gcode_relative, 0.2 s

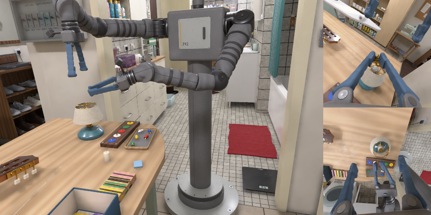R 644 -335 308, 0 0 -100, -91 -42 0, 124. L 625 -295 219, 52 -82 -25, -79 -57 23, 13. Camera 1359 396 453, -85 -42 -32, -42 90 -6

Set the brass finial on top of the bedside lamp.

T2 G91 G1 X-0.3 Y-16.1 Z-6.7 A-3.4 B-5.9 C-1.0 S0.0
